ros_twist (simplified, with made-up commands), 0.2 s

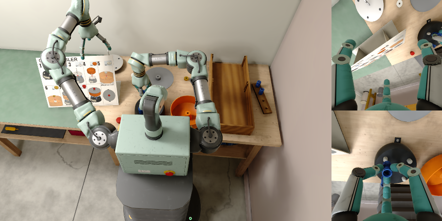R 423 113 134, 0 -1 -100, -47 -88 1, 18, tips 0 -17 146, 16 9 147, -14 9 146. L 544 362 339, 0 0 -100, 0 -100 0, 142, tips 0 82 147, 71 -41 147, -71 -41 147. Base. Camera -434 -81 1238, 56 4 -83, 5 -100 -2

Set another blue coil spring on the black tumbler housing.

right_twist: {linear: {x: -0.001, y: 0.008, z: -0.023}, angular: {x: 0.00, y: 0.00, z: 0.00}}
right_gripper: {position: 0.003}
right_thumb: {thumb_x: 0.000, thumb_y: 0.000, thumb_z: 0.000}
right_index: {index_x: -0.006, index_y: 0.000, index_z: -0.005}
right_middle: {middle_x: 0.000, middle_y: 0.000, middle_z: 0.000}
left_twist: {linear: {x: 0.000, y: 0.000, z: 0.000}, angular: {x: 0.00, y: 0.00, z: 0.00}}
left_gripper: {position: 0.142}
left_thumb: {thumb_x: 0.000, thumb_y: 0.000, thumb_z: 0.000}
left_index: {index_x: 0.000, index_y: 0.000, index_z: 0.000}
left_middle: {middle_x: 0.000, middle_y: 0.000, middle_z: 0.000}
cmd_vel: {linear: {x: 0.000, y: 0.000}, angular: {z: 0.00}}
